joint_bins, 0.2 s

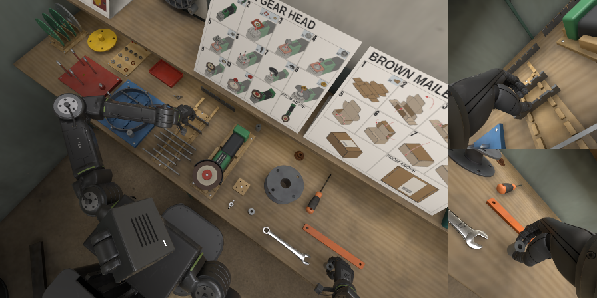R joints 119 121 -108 108 89 -65 -17, 331 -553 52, 0 0 -100, 100 8 0, 17, tips 13 24 104, 20 54 105, 5 53 105, -8 36 47, -18 35 42. L joints 112 61 -116 124 59 -63 71, 502 222 72, 0 0 -100, -100 1 0, 15, tips 13 -26 105, 19 -53 105, 6 -53 105, -8 -34 55, -18 -33 50. Torso joints 613. Base. Camera 190 -158 1013, 29 18 -94, 57 -82 2

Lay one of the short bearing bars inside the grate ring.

128 128 128 128 128 128 128 7 128 128 128 128 128 128 128 128 128 128 128 128 128 128 128 119 127 125 127 117 133 134 48 128 128 128 128 128 128 128 128 128 128 128 128 128 128 128 128 128 128 128
